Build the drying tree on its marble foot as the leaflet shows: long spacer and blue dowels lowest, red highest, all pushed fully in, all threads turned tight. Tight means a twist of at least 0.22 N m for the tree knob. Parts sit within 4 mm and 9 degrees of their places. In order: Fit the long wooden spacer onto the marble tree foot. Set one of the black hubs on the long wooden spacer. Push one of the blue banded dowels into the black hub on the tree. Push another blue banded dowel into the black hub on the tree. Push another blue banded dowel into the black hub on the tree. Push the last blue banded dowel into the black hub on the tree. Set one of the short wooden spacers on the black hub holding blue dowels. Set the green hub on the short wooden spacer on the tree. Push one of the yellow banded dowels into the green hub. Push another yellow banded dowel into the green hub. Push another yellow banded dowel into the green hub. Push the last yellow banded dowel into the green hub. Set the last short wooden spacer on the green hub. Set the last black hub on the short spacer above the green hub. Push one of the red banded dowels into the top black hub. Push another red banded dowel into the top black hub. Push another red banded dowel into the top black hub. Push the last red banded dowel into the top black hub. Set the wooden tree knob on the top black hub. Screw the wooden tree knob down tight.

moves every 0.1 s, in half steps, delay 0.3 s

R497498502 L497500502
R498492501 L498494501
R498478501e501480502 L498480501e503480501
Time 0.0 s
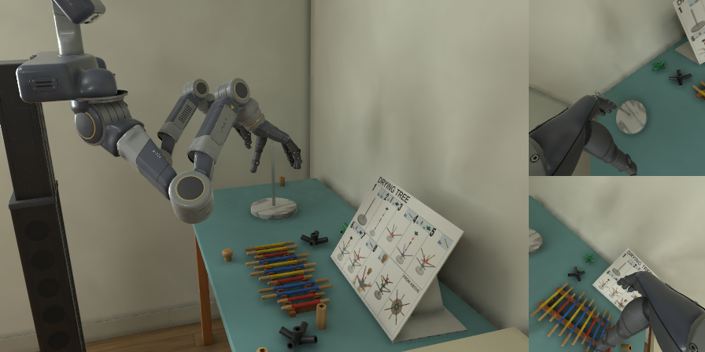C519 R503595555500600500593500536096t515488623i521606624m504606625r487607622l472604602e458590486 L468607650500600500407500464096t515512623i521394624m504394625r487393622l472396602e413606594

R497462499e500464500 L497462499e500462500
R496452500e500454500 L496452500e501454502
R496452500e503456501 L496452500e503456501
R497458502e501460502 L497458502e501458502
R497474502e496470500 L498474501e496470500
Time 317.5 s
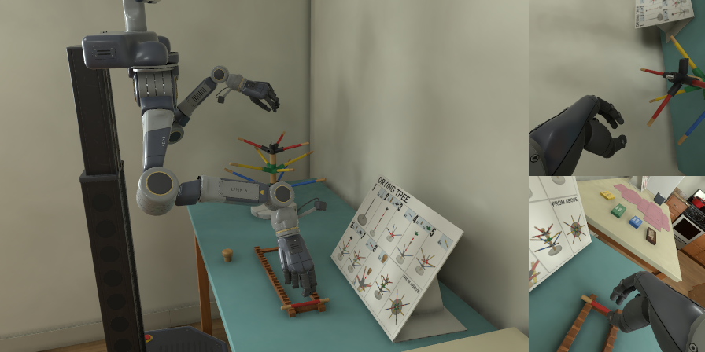C519 R521661508508599514527511404018t515530625i524564625m507563626r490540566l479539559e434594506 L502583706554574540424522561019t515470624i524436626m506436625r490460566l479461560e400602706

hold
hold
hold
R500498500 L498500501
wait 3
R498520501
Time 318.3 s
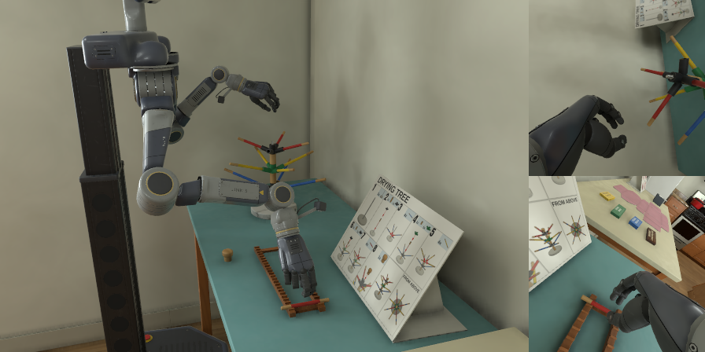C519 R521661509508599513527510404018t515530625i524564625m507563626r490540566l479539559e435594506 L502583706554574540424522561019t515470624i524436626m506436625r490460566l479461560e400602706

R499538503501500497500
R499542503
R500534500
R498528501
R498522501
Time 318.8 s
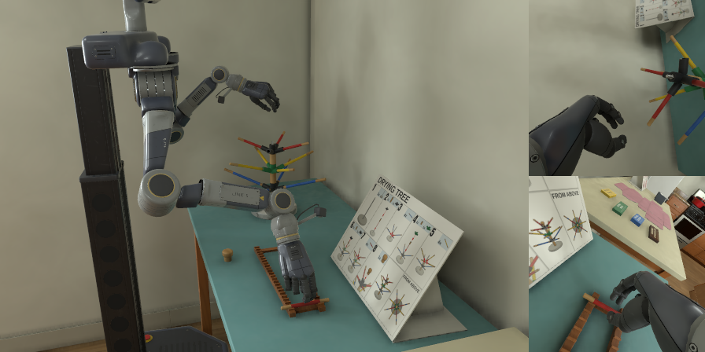C519 R522666509509599513527511404018t515530625i524564625m507563626r490540566l479539559e435595507 L502583706554574540424522561019t515470624i524436626m506436625r490460566l479461560e400602706

R498512501
hold
hold
Rt500506500i500496500m500495500
Rt500507500i500495500m500494500
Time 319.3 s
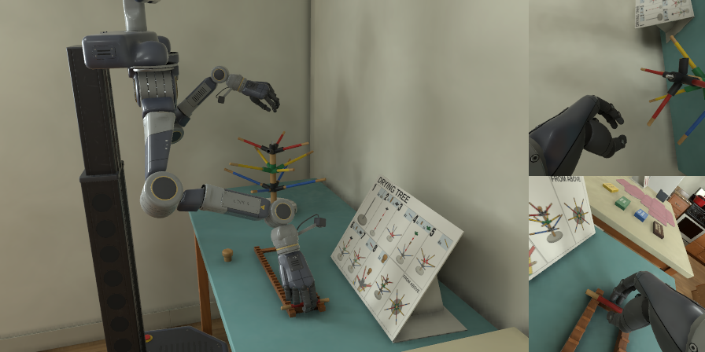C519 R522673509509599513527510404018t515530625i524564625m507563626r490540566l479539559e435598510 L502583706554574540424522561019t515470624i524436626m506436625r490460566l479461560e400602706

Rt500507500i500495500m500494500
Rt500507500i500494500m500494500
Rt500501499i500494500m500499499
Rt500505498i499498499m499497498
Rt501511496i499497498m499495497r500500499l500500499
Rt501515496i499497498m499494498r500500497l500500497
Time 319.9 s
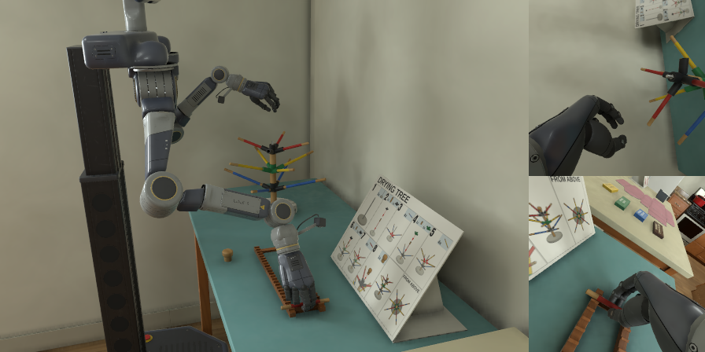C519 R522672509509599513527510404007t515536626i524558626m507557627r490540566l479539559e435598510 L502583706554574540424522561019t515470624i524436626m506436625r490460566l479461560e400602706

Ri499495498
R498492501t501512496r500500497l501500497e503494493
R498482501m500493497r500500497
R499470498r500500497l501501498
R499460498r500500497l500500498
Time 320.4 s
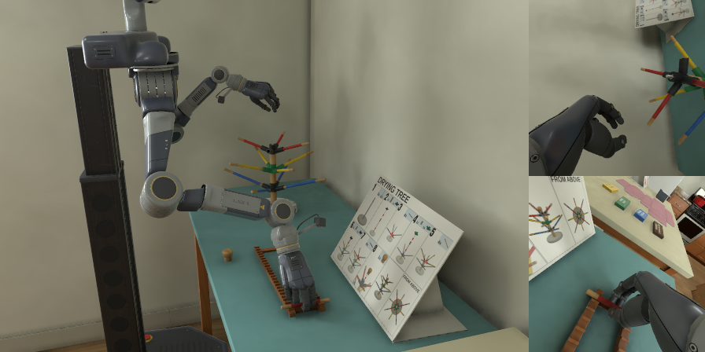C519 R522672509509599513527510404005t515537625i524558625m506557626r490540563l479539557e435598510 L502583706554574540424522561019t515470624i524436626m506436625r490460566l479461560e400602706

R497456499
R498460501r500501497l500500498
R498476501
hold
Rr499501499l500501499
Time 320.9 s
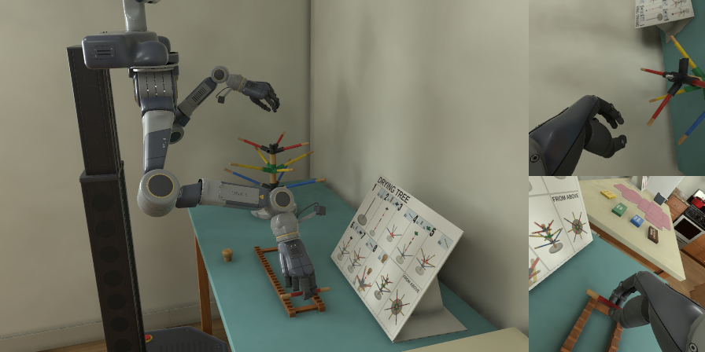C519 R522664509509599513527510404005t515537625i524557625m506557626r490540559l479540554e434595507 L502583706554574540424522561019t515470624i524436626m506436625r490460566l479461560e400602706

hold
hold
R491472520502498499500r500501499l500501499e497492490
R483444538507492500500e489488486
R477434554513484502500e482486485 L497498502
R474436565518478503500e480486486
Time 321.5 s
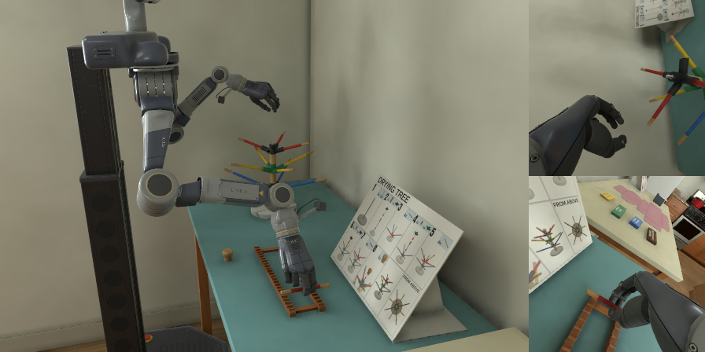C519 R521661509509599514527511404005t515537625i524557625m506557626r490541557l478541552e434595507 L502583706554574540424522561019t515470624i524436626m506436625r490460566l479461560e400602706

R474436569521476504500e486486488
R476438568524474504500e491488489
R477440570525474506500e498488489
R478442572525474506500e506490491
R479442574526474508500e515492493
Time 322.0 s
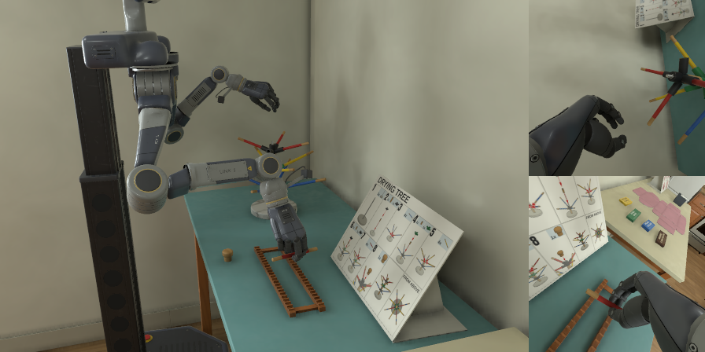C519 R515643526504596529543524413005t515537625i524557625m506557626r490542556l478542551e430591503 L502583706554574540424522561019t515470624i524436626m506436625r490460566l479461560e400602706

R480442575524474509500e526492496
R482444579522476510500e538492498
R483446580521478511500e548492501
R485450584519478512500e559492504
R486452585516480514500e568490508
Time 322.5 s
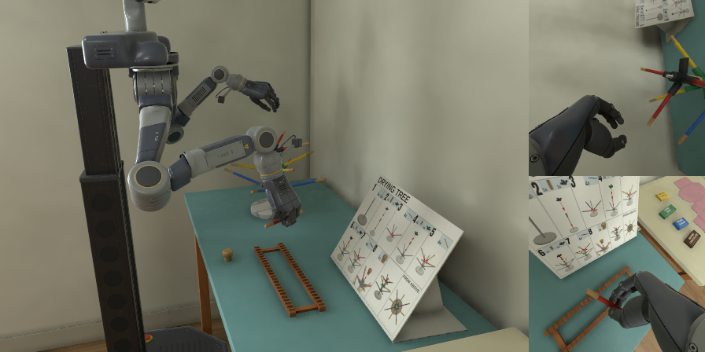C519 R509627547488587548559545433005t515537625i524557625m506557626r490542556l478542551e432589501 L502583706554574540424522561019t515470624i524436626m506436625r490460566l479461560e400602706

R486456588512482516500e578488516
R487458590509482515500e583484522
R488462592507484515500e589478528
R487466594502486515500e598456527
R486472597498486515500e603448538
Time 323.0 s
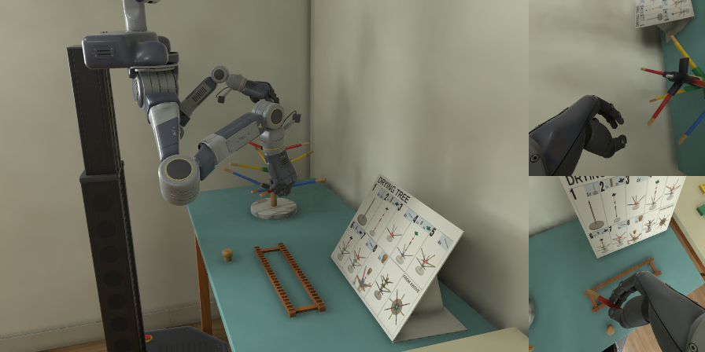C519 R505614571468576556563561452005t515537625i524557625m506557626r490542556l478542551e449586503 L502583706554574541424522561019t515470624i524436626m506436625r490460566l479461560e400602706

R486476597495486515500e603440550
R486480600492486514500e597446567
R484482601489486513500e592442582
R482486602487486513500e584440596
R483490599485486509500e570452607
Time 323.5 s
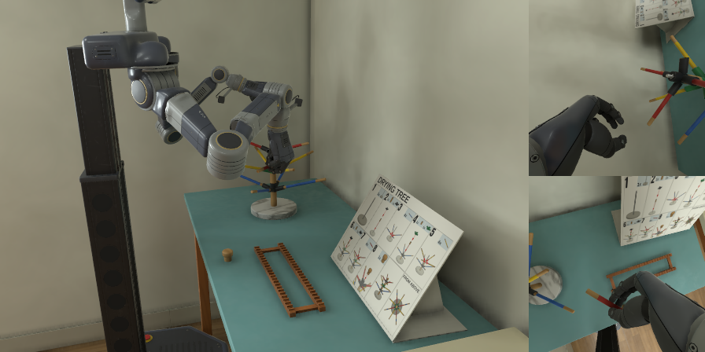C519 R501606597450571549559569459005t515537625i524557625m506557626r490542556l478542551e476574513 L502583706554574541424522561019t515470624i524436626m506436625r490460566l479461560e400602706

R481492600485486509500e554462617
R481494600485488509500e544448623
R483498599485488507500e530452627
R484502594486488504500e513472621
R488508580488490503500e500488608
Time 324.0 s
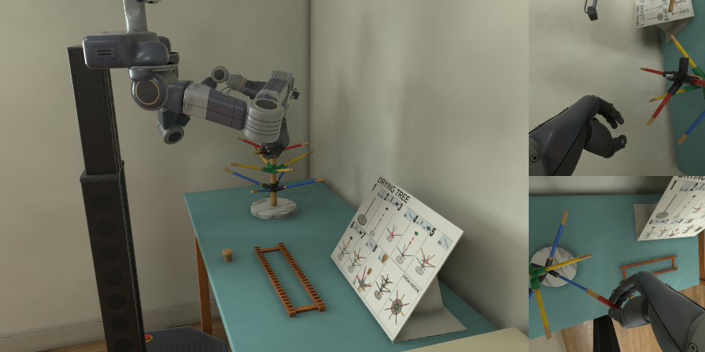C519 R496603624436571531557570457005t515537625i524557625m506557626r490542556l478542551e496560540 L502583707554574541424522561019t515470624i524436626m506436625r490460566l479461560e400602706

R492514564490492503500e492496591
R497520542495494503500e491502562
R502524522e493506535
R502516508
R500504500
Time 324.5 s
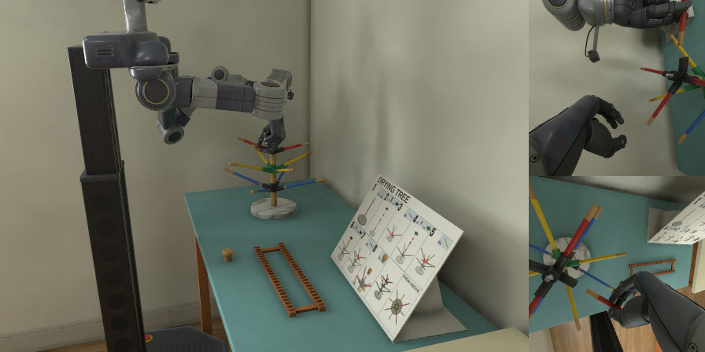C519 R493605646431570515558567454005t515537625i524557625m506557626r490542556l478542551e499553571 L502583707554574540424523561019t515470624i524436626m506436625r490460566l479461560e400602706

L498498497
hold
hold
R498498497499500498500
hold
R498498497500500500500
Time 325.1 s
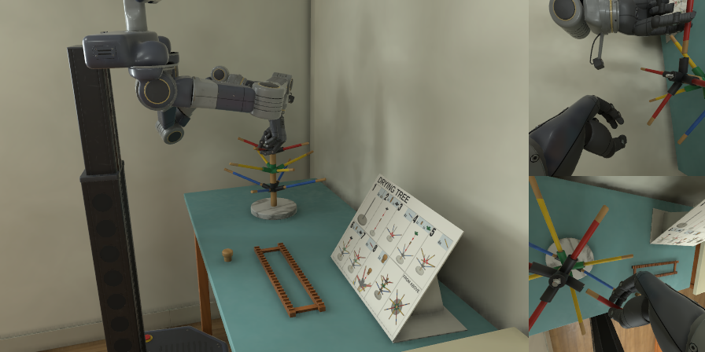C519 R494608648431571515558567454005t515537625i524557625m506557626r490542556l478542551e498554575 L502583707554574540424523561019t515470624i524436626m506436625r490460566l479461560e400602706

hold
R499500498
hold
hold
R498500501500498500500
R500500504498498501500
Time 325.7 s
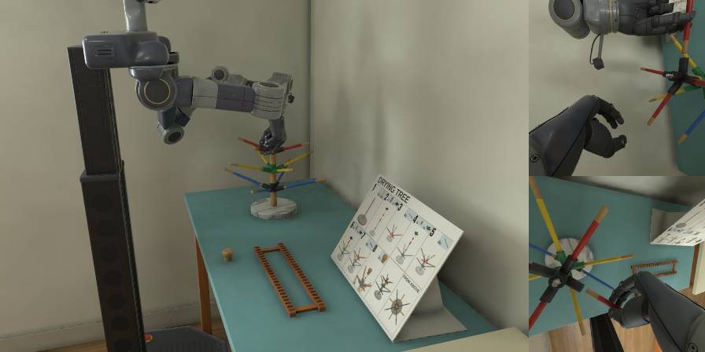C519 R494608648431571515559567454005t515537625i524557625m506557626r490542556l478542551e498554576 L502583707554574540424523561019t515470624i524436626m506436625r490460566l479461560e400602706

R500500504498498501500
R500500504
R502502503
R499502503
R499500503
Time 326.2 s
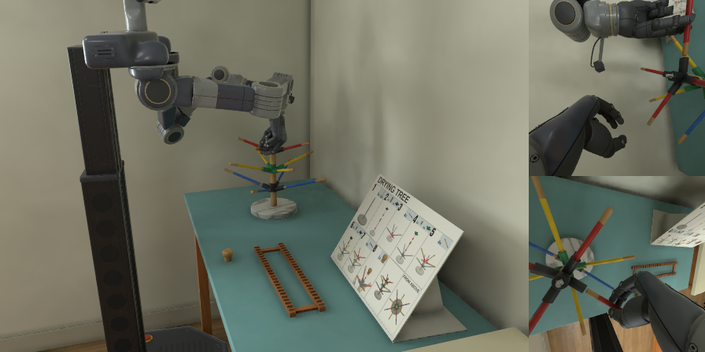C519 R494608649430570513559567454005t515537625i524557625m506557626r490542556l478542551e498553578 L502583707554574540424523561019t515470624i524436626m506436625r490460566l479461560e400602706

R499500503
hold
hold
hold
hold
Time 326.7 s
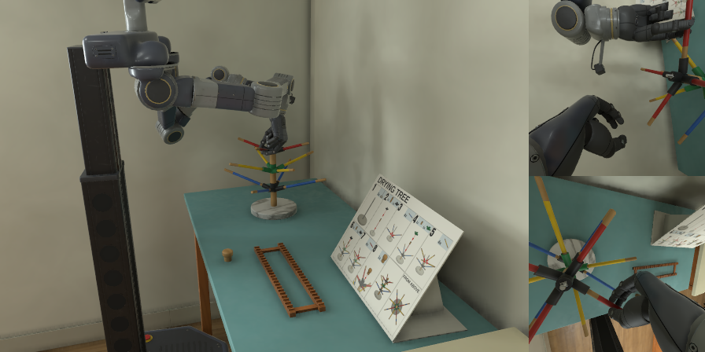C519 R495609651430570513559567454005t515537625i524557625m506557626r490542556l478542551e497553579 L502583707554574540424523561019t515470624i524436626m506436625r490460566l479461560e400602706

Rt500511497i499494498r500501500
hold
hold
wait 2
R497498495
hold
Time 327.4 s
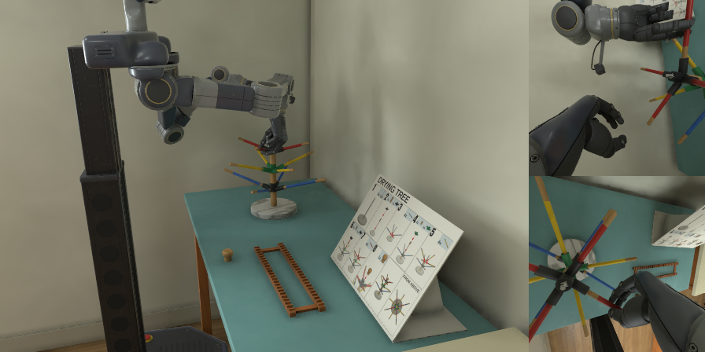C519 R495609651430570513559567454005t515537625i524557625m506557626r490543556l478542551e497554579 L502583707554574540424523561019t515470624i524436626m506436625r490460566l479461560e400602706

hold
hold
hold
R499500503498502501500
R501500506496504500500
R502500511
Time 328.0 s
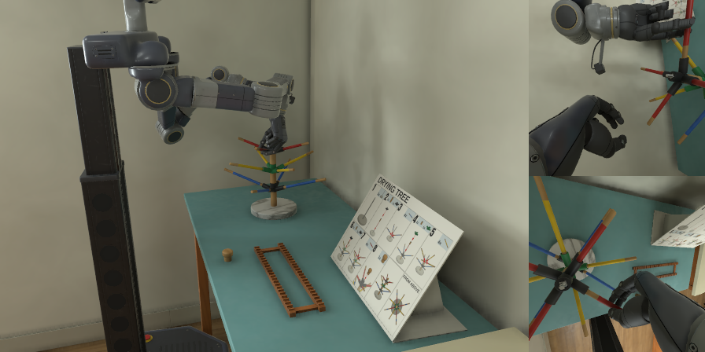C519 R494609651430571513559567454005t515537625i524557625m506557626r490543556l478542551e498554579 L502583707554574540424523561019t515470624i524436626m506436625r490460566l479461560e400602706

R505504511
R505504511
R503504510
R503504510
R503504510
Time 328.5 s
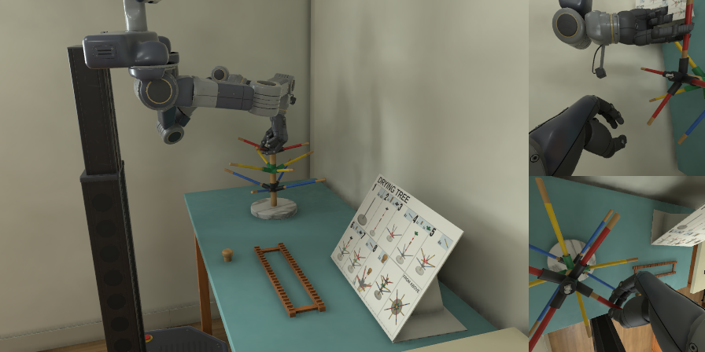C519 R495610653430571513558566452005t515537625i524557625m506557626r490543556l478542551e496553583 L502583707554574540424523561019t515470624i524436626m506436625r490460566l479461560e400602706

R503504510
R502502508t502512496
hold
hold
R499500498
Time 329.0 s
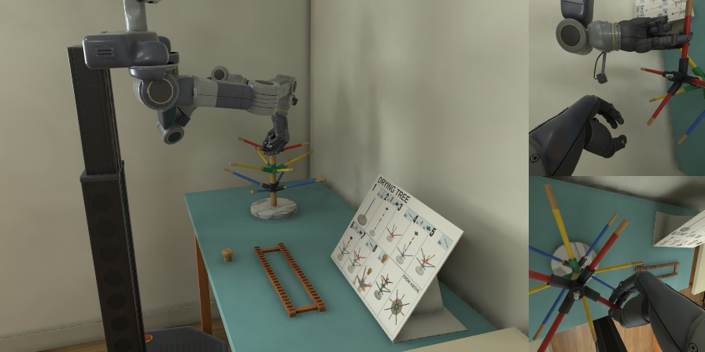C519 R497611657430570513558566452005t514537625i524557625m506557626r490543556l478542551e495553587 L502583707554574540424523561019t515470624i524436626m506436625r490460566l479461560e400602706

R499500498
hold
hold
Rt501506498i499497499m500497498
Rt501500500i500499500m500499500
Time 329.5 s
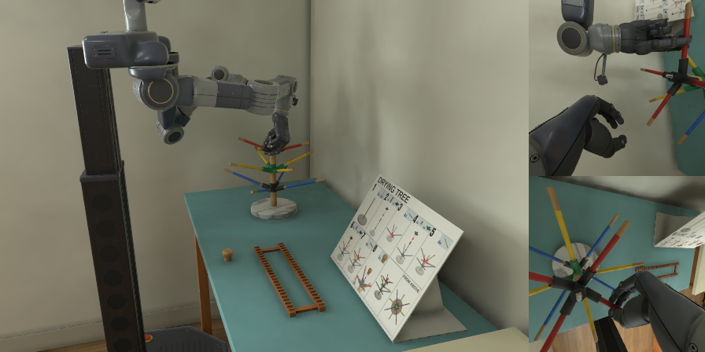C519 R497611657430571513558566452005t515537625i524557625m506557626r490543556l478542551e494553588 L502583707554574540424523561019t515470624i524436626m506436625r490460566l479461560e400602706

Rt500499500i500502500m500502500
Rt500498500i500503500m500503500
Rt500497500i500504500m500504500
Rt500494500i500506500m500505500r500499502l500499501
Rt500496500i500503500r500499504l501497503
Rl500499504
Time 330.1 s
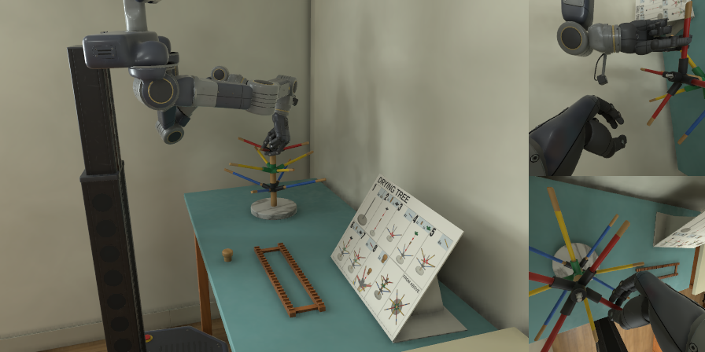C519 R497611657430571513558566452009t514534625i524559625m507559626r490543556l478542551e494553588 L502583707554574540424523561019t515470624i524436626m506436625r490460566l479461560e400602706

Rt501500499r500499506l500499503
hold
Rr500499505l500500503 L501488506
Rr500500502 L509472518498502501500
R505488490500498500500r500500502l500501503 L517454532498506504500
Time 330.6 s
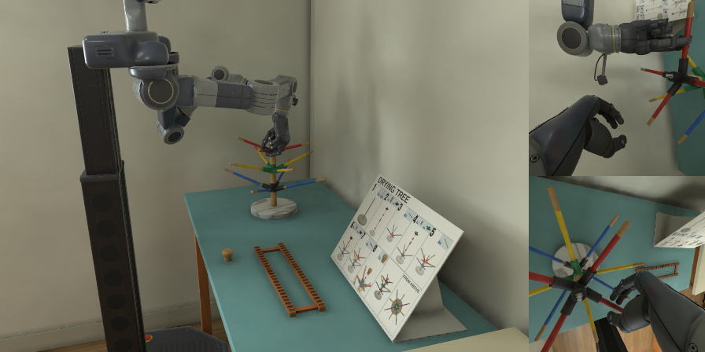C519 R497611657430571513558566452018t515530625i524563625m507564626r490541562l478540555e494553588 L502583707554574540424523561019t515470624i524436626m506436625r490460566l479461560e400602706

R519468477502496499500l501500502 L522442540498508504500
R524456467506490499500l501499502 L524432544496508505500
R522456459510478497500l501499501e518472461 L525428545496508505500
R513462452511468495500 L525426545496510505500
R505468450513466494500 L526426547496510505500
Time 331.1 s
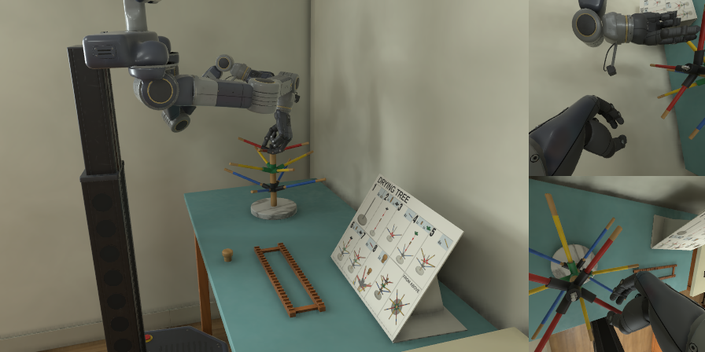C519 R500607655430571512559566454018t515530624i524563625m507564626r490540566l478540559e495552586 L506573715554576536426522564019t515470624i524436626m506436625r490460566l479461560e405593717

R498474450514466496500 L525428545496508505500e538424535
R493482450514466496500 L523434542498508504500
R490488450514466496500 L520442537499506503500
R489494451514466496500 L518452529499504503500
R487498452514466496500 L511466519498504501500
